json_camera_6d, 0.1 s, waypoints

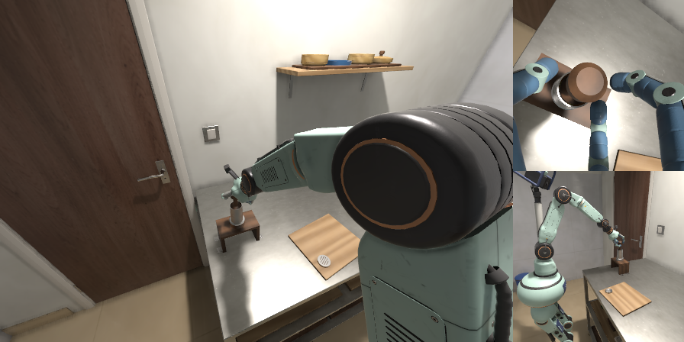R -67 87 708, -30 27 92, 91 -20 35, 45, tips 0 -51 147, 18 11 146, -17 10 146. Base. Camera 733, 0 -83 -55
{"arm": {"position": [-0.067, 0.087, 0.708], "rotation": [-0.278, -0.942, 0.188, 0.914, -0.199, 0.355], "gripper": 0.045, "thumb": [0.000, -0.051, 0.147], "index": [0.018, 0.011, 0.146], "middle": [-0.017, 0.010, 0.146]}, "base": [0.000, 0.000, 0.000]}

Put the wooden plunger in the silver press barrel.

{"arm": {"position": [-0.066, 0.079, 0.703], "rotation": [-0.278, -0.942, 0.188, 0.914, -0.198, 0.355], "gripper": 0.081, "thumb": [0.000, -0.058, 0.147], "index": [0.038, 0.022, 0.146], "middle": [-0.038, 0.022, 0.146]}, "base": [-0.001, 0.000, 0.000]}
